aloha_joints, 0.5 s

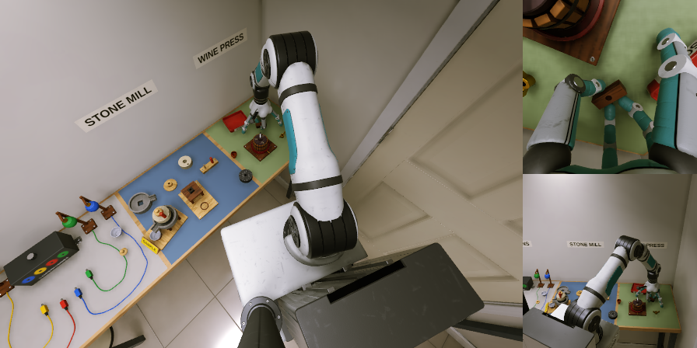R joints 9 57 82 0 41 -1, 663 -98 17, 0 0 -100, 99 -13 0, 29, tips 0 -24 147, 93 -30 143, 13 18 146, -12 17 146, -93 -30 143. Torso joints 773. Camera 3 163 850, 43 -17 -89, -37 -93 0
[0.162, 0.991, 1.440, -0.004, 0.713, -0.026, 0.18, 0.000, -0.024, 0.147, 0.093, -0.030, 0.143, 0.013, 0.018, 0.146, -0.012, 0.017, 0.146, -0.093, -0.030, 0.143, 0.773]

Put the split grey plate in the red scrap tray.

[0.159, 0.803, 1.521, -0.004, 0.818, -0.036, 0.24, 0.000, -0.028, 0.146, 0.112, -0.036, 0.130, 0.016, 0.022, 0.147, -0.016, 0.021, 0.147, -0.112, -0.037, 0.130, 0.773]
